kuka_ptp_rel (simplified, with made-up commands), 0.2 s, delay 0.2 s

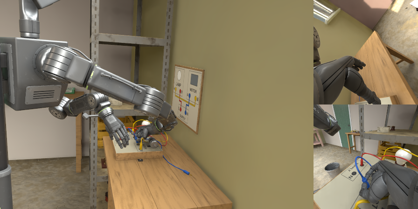R joints 65 33 -94 60 137 -67 -51, 480 -115 60, -60 22 -77, 34 94 0, 2, tips 14 29 90, 16 48 92, 6 38 52, -8 37 46, -18 35 43. L joints 36 5 -73 111 31 -72 -20, 323 -171 109, 33 -6 -94, 18 98 0, 81, tips 13 10 103, 18 -89 104, 3 -90 105, -11 -90 102, -24 -88 86. Torso joints 774. Base. Camera -267 -942 492, 71 67 -21, 69 -72 7

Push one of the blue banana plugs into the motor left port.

R: PTP_REL {A1 0.99, A2 1.76, A3 -0.57, A4 4.21, A5 -3.34, A6 4.46, A7 0.51}
R: GRIP(0.2)
R: SET_thumb({thumb_x 0.0, thumb_y 0.0, thumb_z -1.0})
L: PTP_REL {A1 0.02, A2 -0.02, A3 0.02, A4 -0.09, A5 0.06, A6 0.03, A7 -0.04}
